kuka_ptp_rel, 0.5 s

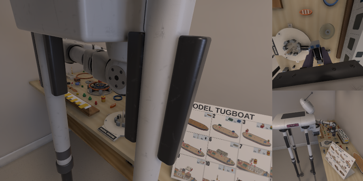R joints -94 93 96 123 91 83 48, 579 219 138, 1 0 -100, 97 22 0, 27. Torso joints 671. Base. Camera -39 -220 501, 75 52 -41, 60 -80 8

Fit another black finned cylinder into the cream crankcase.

PTP_REL {A1 -0.37, A2 0.14, A3 -0.21, A4 0.22, A5 -0.21, A6 0.05, A7 0.16}
GRIP(17.8)
SET_base({forward -32.2, left 7.6, turn_left -0.02})
